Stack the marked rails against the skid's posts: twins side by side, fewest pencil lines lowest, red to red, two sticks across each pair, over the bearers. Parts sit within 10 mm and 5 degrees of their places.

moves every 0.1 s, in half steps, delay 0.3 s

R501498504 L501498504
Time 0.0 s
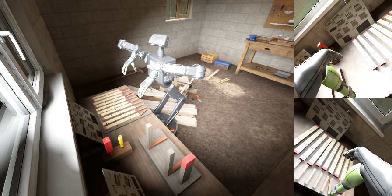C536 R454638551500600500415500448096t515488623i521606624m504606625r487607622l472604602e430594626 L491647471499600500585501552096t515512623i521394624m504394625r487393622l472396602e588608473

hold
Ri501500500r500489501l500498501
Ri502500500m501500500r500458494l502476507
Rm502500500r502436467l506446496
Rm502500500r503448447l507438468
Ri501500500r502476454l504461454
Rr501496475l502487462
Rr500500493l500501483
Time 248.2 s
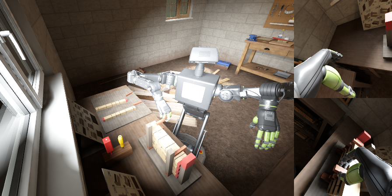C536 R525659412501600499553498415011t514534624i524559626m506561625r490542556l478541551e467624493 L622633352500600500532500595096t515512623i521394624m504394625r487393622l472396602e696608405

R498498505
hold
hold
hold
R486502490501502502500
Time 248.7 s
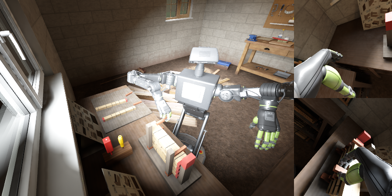C536 R525659412501600499553498415011t514534624i524559626m506561625r490542556l478541551e467624493 L622633352500600500532500595096t515512623i521394624m504394625r487393622l472396602e696607405

R472504476
R467510470499504503500
R467514470e501502491
R475516480
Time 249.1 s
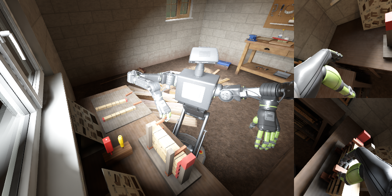C536 R522660411500600499552499415011t514534624i524559626m506561625r490542556l478541551e467624492 L622633352500600500532500595096t515512623i521394624m504394625r487393622l472396602e696607405

R486516490
R496518500
R499514503t503515496r499501500
R499508503
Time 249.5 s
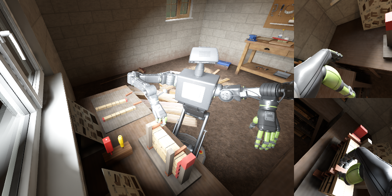C536 R517662405500600499551499414011t514534624i524559626m506561625r490542556l478541551e467625491 L622633351500600500532500595096t515512623i521394624m504394625r487393622l472396602e696607405

hold
hold
R499506503
Rt502512496i498493497m500496498
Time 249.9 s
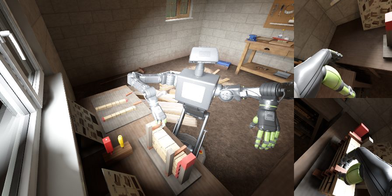C536 R516665404500600498551499414011t515533624i524559626m506560624r490543556l478541551e467626491 L622633352500600500532500595096t515512623i521394624m504394625r487393622l472396602e696608405

Rt501504499i499498499m500498499
R499504503t500499500i500501500m500501500
Rt500497500i500503500m500503500
Rt500495500i500505500m500505500
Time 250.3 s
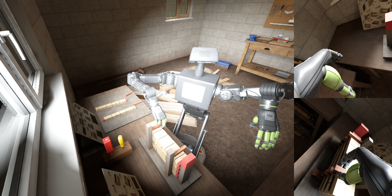C536 R516665404500600498551499414012t515533624i524559625m506560624r490543556l478541551e467626491 L622633352500600500532500595096t515512623i521394624m504394625r487393622l472396602e696607405

Rt500495500i500508500m500507501r500498503l500500503
Rt500497500i500505500m500503501r500499503l500499503
Ri500502500r500498507l501498506
Rt500501500r500500504l500499504
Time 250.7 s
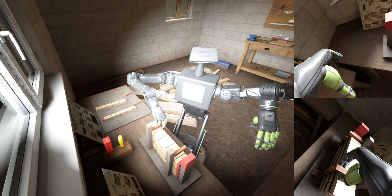C536 R516666404500600499551499414019t515529625i524563625m506564624r490543556l478541551e467627491 L622633351500600500532500595096t515512623i521394624m504394625r487393622l472396602e696607405

Rr500499503l500500503
R499496503r500500502l500500502
hold
Rr500500502
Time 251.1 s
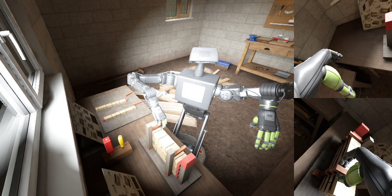C536 R516666404500600499551499414024t515528625i524566626m506566625r490541562l478540557e467626491 L622633352500600500532500595096t515512623i521394624m504394625r487393622l472396602e696608405

Rr500500502l501500501
Rl501500501
R501486504t500490500i500510500m500510500
R501464504r500499501
R505452513
R511458530
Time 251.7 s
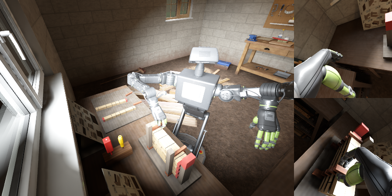C536 R516665404500600499551499414023t515528625i524566626m506566625r490541565l479540559e467626491 L622633352500600500532500595096t515512623i521394624m504394625r487393622l472396602e696608405

R500472545
R477486552500498500500
R444502549500496500500
R409512543502494499500e492520569
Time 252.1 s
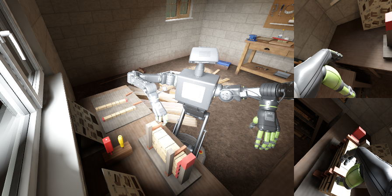C536 R517657407500600499551499414042t515518625i524576626m506576625r490540566l479539559e467623492 L622633351500600500532500595096t515512623i521394624m504394625r487393622l472396602e696608405

R388520538501492497500
R383524536499490498500
R388534536500490500500
R391542535501488502500
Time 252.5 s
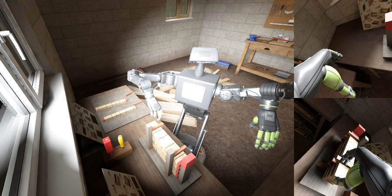C536 R506657417499600499553499415043t515518625i524576626m506576625r490540566l479539559e465626505 L622633352500600500532500595096t515512623i521394624m504394625r487393622l472396602e696607405

R395552534501488502500
R401564531501490502500e502518516
R406570527500492500500e501516508
R407574525498494501500
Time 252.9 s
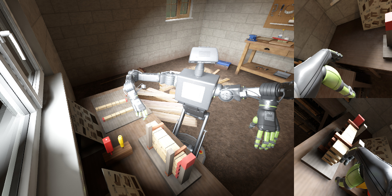C536 R482665424501600499559499420043t515518625i524576626m506576625r490540566l479539559e465633515 L622633352500600500532500595096t515512623i521394624m504394625r487393622l472396602e696607405

R409576524501496502500
R409574524501496502500
R410574523501496502500
R417572523499496503500
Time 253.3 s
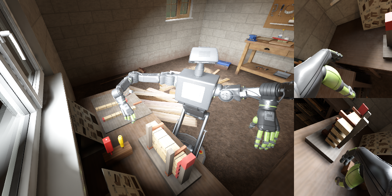C536 R460680430501600498564498423043t515518625i524576626m506576625r490540566l479539559e465637517 L622633352500600500532500595096t515512623i521394624m504394625r487393622l472396602e696608405

R430558518499496503500
R451538512
R473520508
R491506504
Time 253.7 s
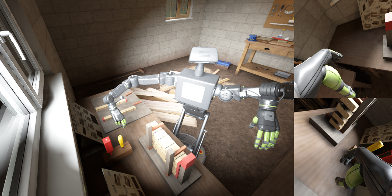C536 R440697434501600498566498425043t515518625i524576626m506576625r490540566l479539559e465643510 L622633352500600500532500595096t515512623i521394624m504394625r487393622l472396602e696608405

hold
hold
R501498502
hold
